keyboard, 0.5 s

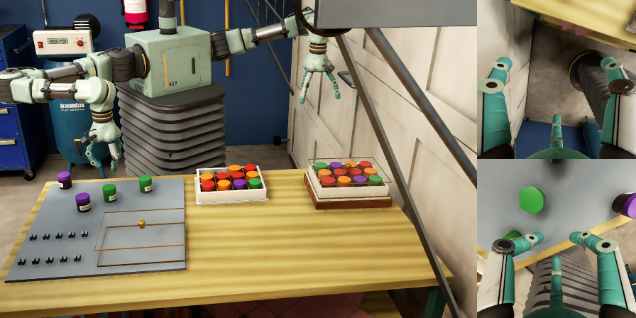R -405 673 1308, 1 100 0, -60 0 80, 49, tips 0 -32 147, 28 16 147, -28 16 147. L 273 534 1587, 0 100 0, -62 0 -78, 142, tips 0 82 147, 71 -41 147, -71 -41 147. Base. Camera 769, 0 45 89, 100 0 0

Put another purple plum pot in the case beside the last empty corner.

R> a111 f3 w2 e6 x1
